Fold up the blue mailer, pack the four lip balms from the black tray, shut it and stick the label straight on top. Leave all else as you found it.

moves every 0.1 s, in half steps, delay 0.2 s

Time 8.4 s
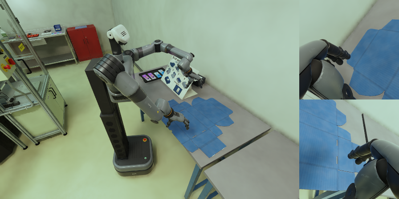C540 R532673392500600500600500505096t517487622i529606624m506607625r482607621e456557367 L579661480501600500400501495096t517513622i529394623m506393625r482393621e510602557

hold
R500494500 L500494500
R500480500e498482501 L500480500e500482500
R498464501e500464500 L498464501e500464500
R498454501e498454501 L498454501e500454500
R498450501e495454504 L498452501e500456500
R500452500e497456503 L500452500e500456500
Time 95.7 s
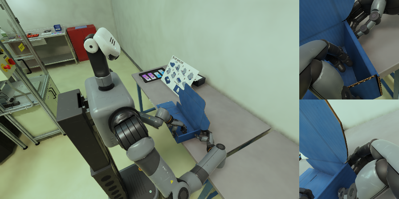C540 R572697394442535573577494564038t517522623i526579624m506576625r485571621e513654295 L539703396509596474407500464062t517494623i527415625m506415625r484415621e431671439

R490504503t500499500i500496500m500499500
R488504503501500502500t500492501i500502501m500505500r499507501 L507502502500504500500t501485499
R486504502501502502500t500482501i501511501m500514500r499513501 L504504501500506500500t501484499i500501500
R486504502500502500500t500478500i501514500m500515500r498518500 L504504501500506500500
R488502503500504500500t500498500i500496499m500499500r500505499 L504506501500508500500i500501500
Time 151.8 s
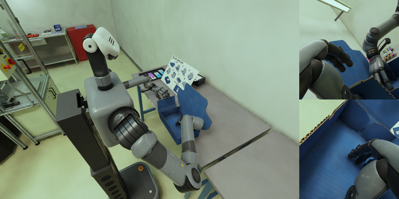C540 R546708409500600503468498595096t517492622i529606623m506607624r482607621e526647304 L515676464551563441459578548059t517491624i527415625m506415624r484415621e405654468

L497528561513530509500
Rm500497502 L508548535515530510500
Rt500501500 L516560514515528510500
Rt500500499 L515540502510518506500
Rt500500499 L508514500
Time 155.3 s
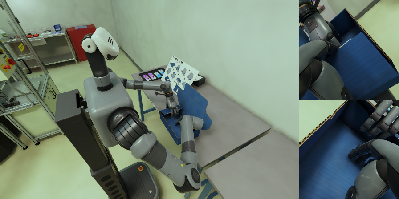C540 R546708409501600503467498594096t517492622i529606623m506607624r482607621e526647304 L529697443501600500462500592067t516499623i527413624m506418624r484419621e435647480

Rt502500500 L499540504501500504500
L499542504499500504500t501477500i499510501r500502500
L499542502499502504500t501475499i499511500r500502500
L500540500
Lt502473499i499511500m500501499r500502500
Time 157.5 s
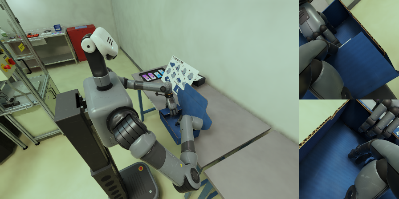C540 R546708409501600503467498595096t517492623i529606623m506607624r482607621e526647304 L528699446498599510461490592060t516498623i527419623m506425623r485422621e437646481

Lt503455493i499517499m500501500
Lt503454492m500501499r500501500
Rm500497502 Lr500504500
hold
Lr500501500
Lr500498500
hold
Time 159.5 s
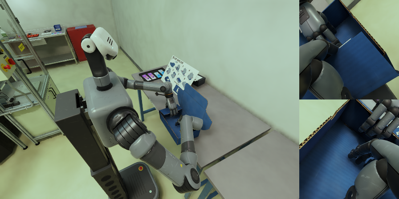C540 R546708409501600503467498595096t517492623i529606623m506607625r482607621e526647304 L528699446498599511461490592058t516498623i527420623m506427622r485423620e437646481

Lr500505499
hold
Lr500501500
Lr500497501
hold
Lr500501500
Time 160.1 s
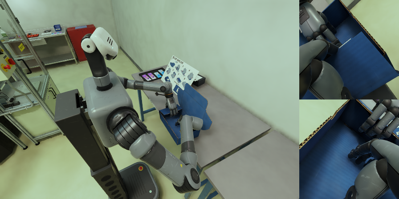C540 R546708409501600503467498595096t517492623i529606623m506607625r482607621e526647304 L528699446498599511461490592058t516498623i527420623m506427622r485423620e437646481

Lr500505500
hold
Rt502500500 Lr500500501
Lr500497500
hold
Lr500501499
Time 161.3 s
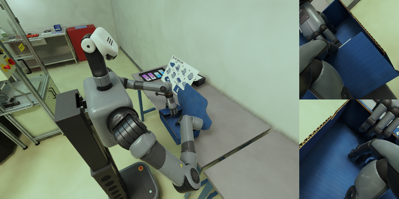C540 R546708409501600503467498594096t518492622i529606623m506607625r482607621e526647304 L528699446498599511461490592058t516498623i527420623m506426622r485423620e437646481

Lr500503500
Lr500505499
Rt500500499
Lr500499500
Rt500501500
hold
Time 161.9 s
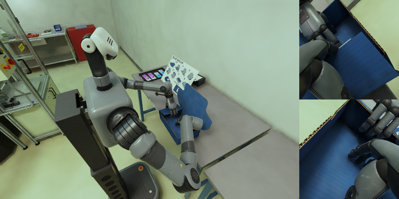C540 R546708409501600503467498594096t518492622i529606623m506607625r482607621e526647304 L528699446498599511461490592058t516497623i527420623m506426622r485423620e437646481

Lr500502500
Rm500498501
hold
hold
Lr500499500
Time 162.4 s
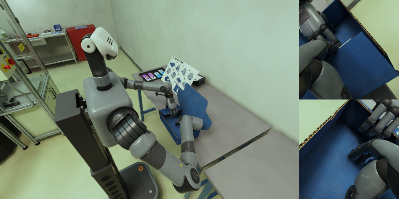C540 R546708409501600503467498595096t518492622i529606623m506607625r482607621e526647304 L528699446498599511461490591058t516497623i527420623m506426622r485422621e437646481

hold
hold
Lr500503500
hold
hold
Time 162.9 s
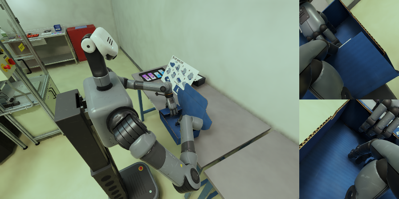C540 R546708409501600503467498595096t518492622i529606623m506607624r482607621e526647304 L528699446498599511461490591058t516497623i527420623m506426622r485421620e437646481

Lr500499500
hold
hold
Lr500503500
hold
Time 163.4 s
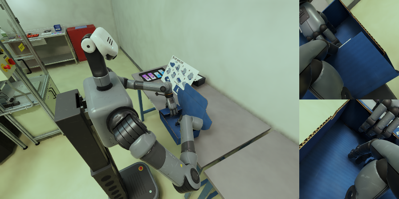C540 R546708409501600503467498595096t518492622i529606623m506607624r482607621e526647304 L528699446498599511461490591058t516497623i527420623m506427622r485421620e437646481

hold
Lr500498500
hold
hold
Rt500501501 Lr500504500
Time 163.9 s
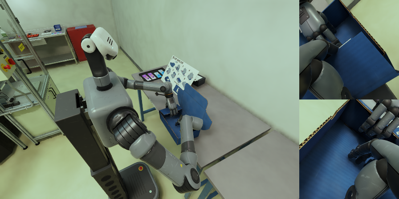C540 R546708409501600503467498595096t518492622i529606623m506607624r482607621e526647304 L528699446498599511461490591057t516497623i527420623m506427622r485421620e437646481

hold
hold
Lr500497501
Rt499500499
hold
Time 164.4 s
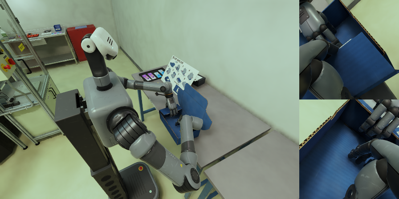C540 R546708409501600503468498595096t518492623i529606623m506607624r482607621e526647304 L528699446498599510461490592053t516494622i527421623m506426622r485424620e437646481

Lr500503499
Rm500497501 Lr500506499
Lr500504499
Lr500498500
hold
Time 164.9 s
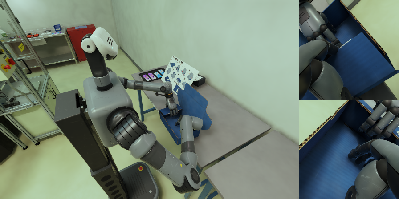C540 R546708409501600503468498595096t517492622i529606623m506607624r482607621e526647304 L528699446498599510461490591053t516494622i527421623m506427622r485423620e437646481

hold
Lr500503500
hold
hold
Lr500498500
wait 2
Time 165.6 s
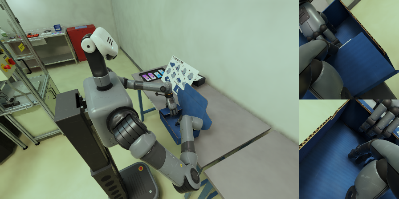C540 R546708409501600503468498595096t517492622i529606623m506607624r482607621e526647304 L528699446498599510461490591053t516494622i527421623m506426622r485423621e437646481

Lr500503500
Rt500501500
hold
Lr500498500
Rm500497502
hold
Lr500503500
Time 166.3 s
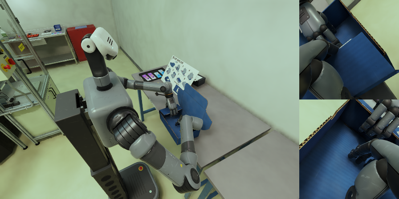C540 R546708409501600503468498595096t517492622i529606623m506607624r482607621e526647304 L528699446498599510461490591053t516494622i527421623m506426622r485422620e437646481

hold
hold
Lr500498500
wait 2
Lr500503500
Rm500497501
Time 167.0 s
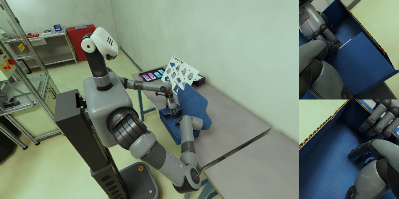C540 R546708409501600503468497595096t517492622i529606623m506607625r482607621e526647304 L528699446498599510461490591053t516494622i527421623m506426622r485421620e437646481

hold
Lr500498500
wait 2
L501528498485502500500r500503500
L502518499480502497500t502468496i499512499r500503500
L502512501480504497500t501489500i500504500r500501500
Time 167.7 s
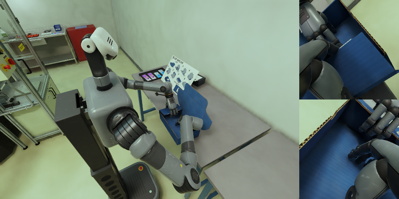C540 R546708409501600503468498595096t517492622i529606623m506607625r482607621e526647304 L528699446498599510461490591053t516494622i527421623m506426622r485421620e437646481

L501506504482504497500t500501500i500499500r500498500
L502500506484502494500t500501500m500499500r500497500
L502492508482502495500t500499500r500498500
Rm500496501 L501482510475502493500t500499500i500502500m500498500r500498500
L501476512470502488500t499502499i500498500m500496500r500496500
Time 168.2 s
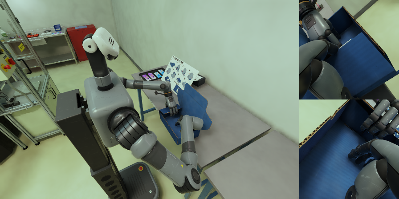C540 R546708409500600503467498594096t518492622i529606623m506607624r482607621e526647304 L528697446502600498462502592058t517497623i527417623m506426622r485421620e434646481

L499472513467500486500t499504500i501492501m500487501r499490500
R501518496 L499472511465500487500t499500501i501494502m500490502r499494500
L499470513465500487500t500501501i500494501m500491501r500495500
L497466518465500487500t501498501i500500501r500499500
L491458527465500487500t501496501i500503501m500501501r500501500
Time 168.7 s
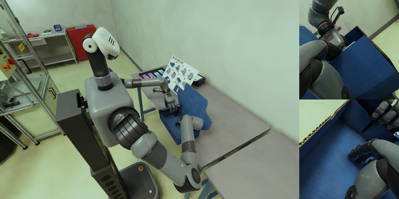C540 R546708409500600502467498594096t518492622i529606623m506607624r482607621e526647304 L528690447512595470465532588072t516501623i527411624m506415624r484412621e429648480

Rm500496502 L486452539465500487500t501491501i499506500m500504500r501507500
L482456553470500488500t500491501m500502500r500501500
L478468560475500493500t500493500i500504500m500502500r500501500
Rt498501501 L475482572482500495500t500500499i500499500m500499500
L472492579489502497500t500499499i500499500
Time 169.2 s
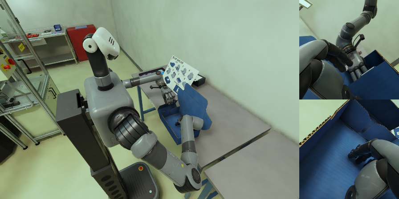C540 R546708409500600503467498594096t518492622i529606623m506607624r482607621e526647304 L525677455524578443471562573063t517494624i527415625m506415624r484415621e425650478

Rt498501500 L472502577493502498500t500499500i500502500m500501500
L475510572t500499500i500501500m500500501e507482517
L477516565501500502500i500499500e509480516
L480520555503500503500i500499500m500499500
L489514534i500499500
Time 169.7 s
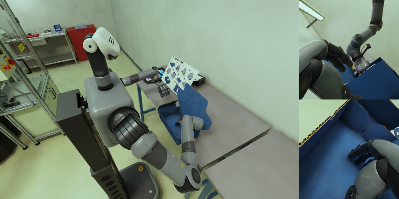C540 R546708409500600503467497594096t517491622i529606623m506606625r482607621e526647304 L517675475527571434474571566059t517491624i527417625m506415625r484414621e426647481

Rm500497501
hold
hold
hold
L502504501
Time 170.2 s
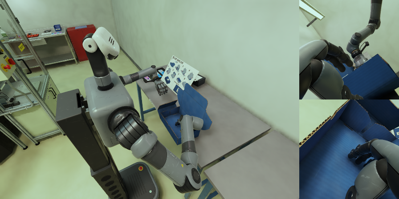C540 R546708409500600503467497594096t517491622i529606623m506607624r482607621e526647304 L514677483526572435473570567060t517491624i527415625m506415625r484414621e428645482

Rt500501501m500497502 L502506501
hold
hold
hold
R501520496m500498501
hold
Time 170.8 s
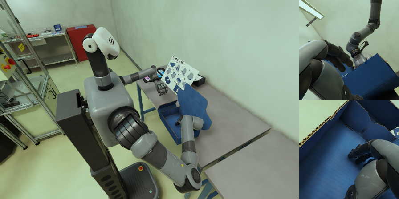C540 R546708409500600503467497594096t517492622i529606623m506606625r482607621e526647304 L514677483526572435473569567060t517491624i527415625m506415625r484414621e428645482

hold
hold
hold
hold
hold
Rm500499501
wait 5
Rt501500499
hold
Rt501501500
Rm500499501 L503502503
hold
hold
hold
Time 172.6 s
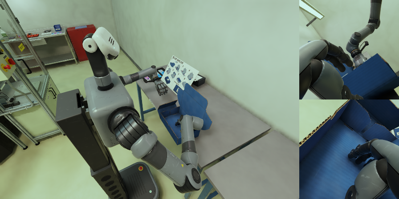C540 R546708409500600503467498594096t518492622i529606623m506607625r482607621e526647304 L514677483526572435473569567060t517491624i527415625m506415625r484414621e428645482

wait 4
L508512491t500499500i500501500m500501500r500502500
L512524482502500501500t500496500i500502500r500505500
L512528478t501483499i499509500m500505500
L510528478502500501500t500496500i500504500r500504500
L511528480504500501500t500498500i500504500m500505500r500504500
